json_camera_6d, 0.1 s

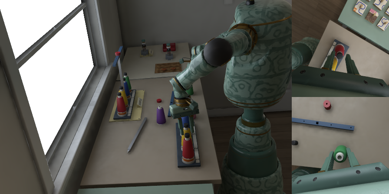R 265 -79 2020, -23 90 37, -22 -42 88, 38. L 173 143 1380, 16 95 29, -97 20 -13, 34. Base. Camera 936, -11 -89 -45
{"right": {"position": [0.265, -0.079, 2.020], "rotation": [-0.949, -0.119, -0.293, -0.219, -0.422, 0.880], "gripper": 0.038}, "left": {"position": [0.173, 0.143, 1.380], "rotation": [0.185, 0.256, -0.949, -0.970, 0.203, -0.134], "gripper": 0.034}, "base": [0.000, 0.000, 0.000]}

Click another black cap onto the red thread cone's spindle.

{"right": {"position": [0.265, -0.079, 2.020], "rotation": [-0.948, -0.120, -0.294, -0.219, -0.423, 0.879], "gripper": 0.035}, "left": {"position": [0.173, 0.143, 1.380], "rotation": [0.186, 0.256, -0.949, -0.970, 0.202, -0.135], "gripper": 0.008}, "base": [0.000, 0.000, 0.000]}
